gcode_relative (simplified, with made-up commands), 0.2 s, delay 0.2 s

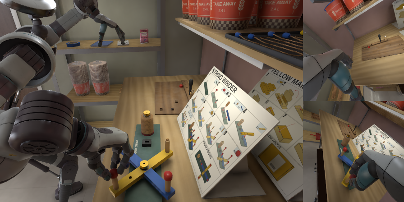R 305 -773 1018, 0 0 -100, 91 42 0, 12, tips 20 40 153, 34 72 154, 8 75 154. L 509 15 1203, 0 0 -100, -100 0 0, 119, tips 21 14 152, 30 -130 154, 6 -130 154. Camera 270 -1134 1406, 35 81 -47, 91 -41 -2

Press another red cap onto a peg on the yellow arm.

T1 G91 G1 X0.0 Y0.1 Z-2.9 A0.0 B0.0 C0.0 S0.0
